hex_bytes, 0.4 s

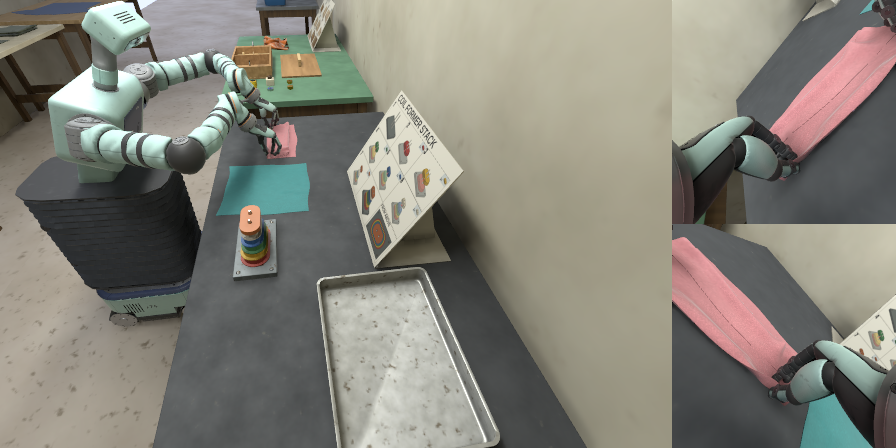R -236 589 1027, 1 100 0, 100 -1 9, 10, tips 12 30 106, 18 48 107, 3 59 105. L -262 589 1235, 0 100 0, -100 0 -10, 0, tips 13 -31 105, 18 -43 106, 3 -44 106. Base. Camera 1403, 0 67 74, 100 0 0

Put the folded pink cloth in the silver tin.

80D84776A800800800FFF8068427F88017DE7F98008008008197BF765800800800FFF81574B7B77ED86B7C78098377E2800800800
